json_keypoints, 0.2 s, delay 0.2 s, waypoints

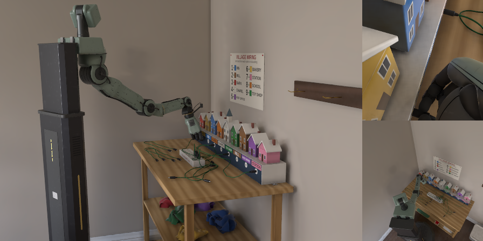R 847 -46 44, 55 18 -82, -50 -71 -49, 0, tips 19 43 128, 25 66 133, 8 54 76, -14 51 67. Base. Camera -1096 -1793 613, 70 69 -17, 70 -71 -2
{"arm": {"points": [780.8, -67.4, 142.3, 851.9, -39.0, 49.3, 841.9, -53.3, 39.5], "thumb": [18.5, 43.2, 128.5], "index": [25.1, 66.0, 132.6], "middle": [8.0, 54.4, 75.7], "ring": [-13.6, 51.5, 67.5]}, "base": [0.0, 0.0, 0.000]}

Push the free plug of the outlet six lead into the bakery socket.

{"arm": {"points": [781.6, -65.5, 144.0, 853.4, -37.3, 51.5, 843.2, -52.1, 41.3], "thumb": [18.1, 40.4, 128.4], "index": [24.1, 67.0, 132.6], "middle": [8.0, 54.3, 75.8], "ring": [-13.6, 51.4, 67.6]}, "base": [0.3, 0.0, -0.001]}
